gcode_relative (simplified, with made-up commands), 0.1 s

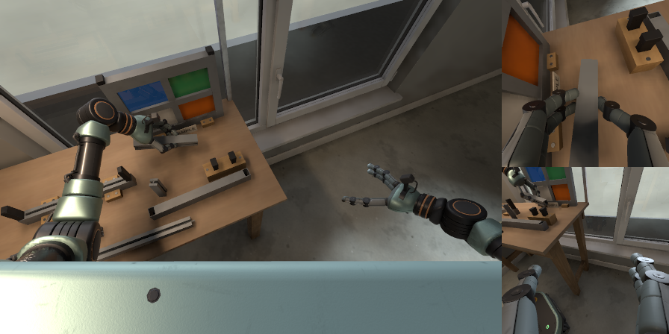R 404 -332 891, 59 65 -48, 71 -70 -7, 126, tips 0 -75 146, 12 74 147, -12 74 147. L 575 266 886, 27 -52 -81, -96 -22 -18, 23, tips 0 23 145, 12 -17 146, -12 -17 146. Base. Head 0 61. Camera 118 0 1514, 48 0 -87, 0 -100 0

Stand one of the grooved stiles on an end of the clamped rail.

T2 G91 G1 X-4.6 Y6.3 Z6.2 A3.2 B-1.2 C-2.3 S8.5
